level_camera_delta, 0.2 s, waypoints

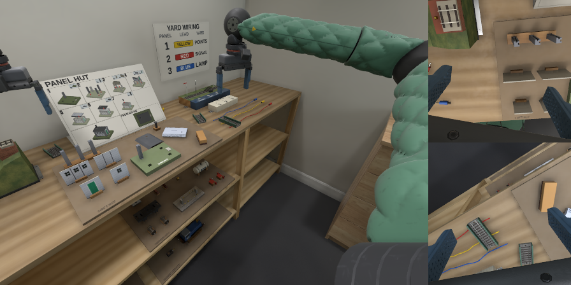R 75 240 720, 0 100 0, -87 0 -49, 110. L -545 241 491, 0 100 0, 87 0 49, 110. Camera 481, 0 57 82, 100 0 0

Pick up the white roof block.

R500500500 L500500500
